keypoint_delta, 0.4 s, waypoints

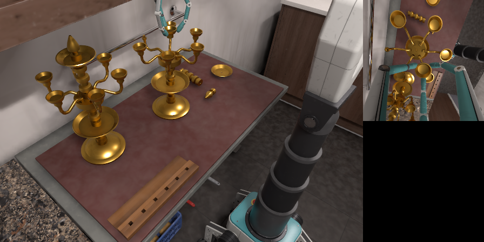R -35 405 823, 5 100 -3, 57 -6 -82, 38, tips 0 -25 198, 21 13 198, -22 13 199. Base. Camera 791, 0 70 71, 100 -1 0

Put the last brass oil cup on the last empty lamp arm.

R401516581519500492482502507t500515496i477489492m523486491 B500500500
